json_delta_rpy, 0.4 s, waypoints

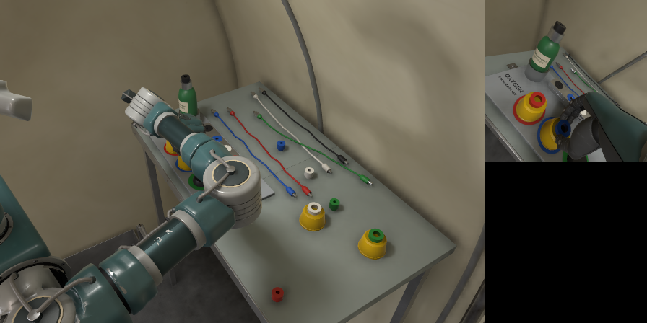R 529 212 63, 3 2 -100, 99 10 3, 24, tips 15 27 124, 23 65 125, 6 67 124, -10 43 56, -22 41 51. Base. Camera 75 -530 794, 49 56 -67, 75 -66 0

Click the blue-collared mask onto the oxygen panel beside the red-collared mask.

{"arm": {"position": {"x": 1.3, "y": -1.1, "z": -0.7}, "rotation": {"roll": -0.7, "pitch": 0.7, "yaw": 0.0}, "grip": 0.09, "thumb": {"thumb_x": 1.1, "thumb_y": 14.1, "thumb_z": -3.0}, "index": {"index_x": -0.8, "index_y": -4.5, "index_z": -1.5}, "middle": {"middle_x": -0.1, "middle_y": -5.1, "middle_z": -0.9}, "ring": {"ring_x": -0.1, "ring_y": 0.3, "ring_z": -0.2}, "little": {"little_x": 0.6, "little_y": -0.4, "little_z": 0.9}}, "base": {"forward": 0.0, "left": -0.2, "turn_left": 0.0}}
